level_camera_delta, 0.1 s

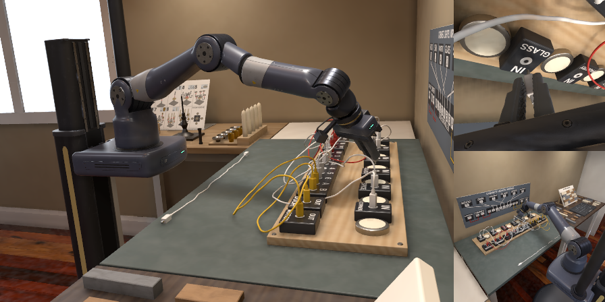R 346 276 1050, 51 81 29, -49 -1 87, 12. Base. Camera 1187, -2 22 97, 100 7 0

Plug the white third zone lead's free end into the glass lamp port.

R501510501500500500488 B500500500
